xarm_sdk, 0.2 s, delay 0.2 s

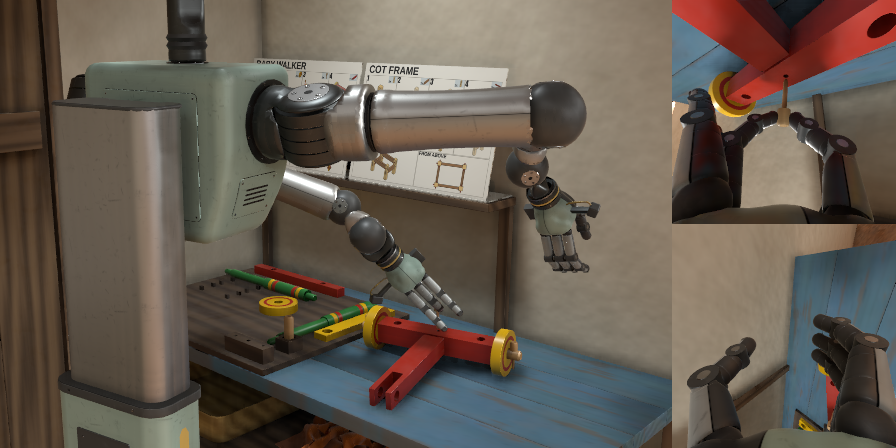R 604 -509 303, 59 -29 -76, -79 3 -62, 65, tips 0 -42 145, 23 41 147, 0 41 147, -23 41 147. L 608 -203 136, 54 -43 -72, 68 73 7, 9, tips 0 14 144, 23 -86 142, 0 -13 146, -23 -84 143. Base. Camera -1014 -947 731, 83 51 -23, 53 -85 0
right.set_servo_cartesian([603.6, -508.5, 302.8, -140.8, -12.1, -101.7])
right.set_gripper_position(440)
right.move_thumb(0.0, -42.4, 144.7)
right.move_index(23.0, 40.6, 146.7)
right.move_middle(0.0, 40.6, 146.6)
right.move_ring(-23.0, 40.6, 146.7)
left.set_servo_cartesian([607.5, -203.3, 135.7, 174.3, 43.6, 132.9])
left.set_gripper_position(59)
left.move_thumb(0.0, 13.6, 143.7)
left.move_index(23.0, -86.4, 141.7)
left.move_middle(0.0, -12.9, 145.7)
left.move_ring(-23.0, -83.6, 143.3)
base.move(0.0, 0.0, 0.0)

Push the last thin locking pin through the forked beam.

right.set_servo_cartesian([603.5, -508.8, 302.8, -140.8, -12.1, -101.7])
right.set_gripper_position(445)
right.move_thumb(0.0, -42.8, 144.7)
right.move_index(23.0, 41.4, 146.7)
right.move_ring(-23.0, 40.1, 146.7)
left.set_servo_cartesian([609.3, -203.6, 125.6, 174.6, 43.5, 133.1])
left.set_gripper_position(0)
left.move_thumb(0.0, -6.9, 132.9)
left.move_index(23.0, -89.1, 139.8)
left.move_middle(0.0, 21.0, 125.8)
left.move_ring(-23.0, -88.7, 139.6)
base.move(-0.1, -0.2, 0.0)
